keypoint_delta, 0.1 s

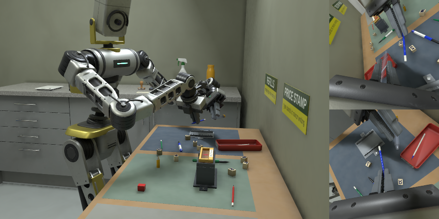R 134 297 1249, 27 84 47, 82 6 -57, 4. L 224 286 1301, -4 54 -84, -53 71 47, 13. Base. Camera 1262, 0 20 98, 100 0 0

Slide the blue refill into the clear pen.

R486486465513501491503501492 L499501500507490494493509506
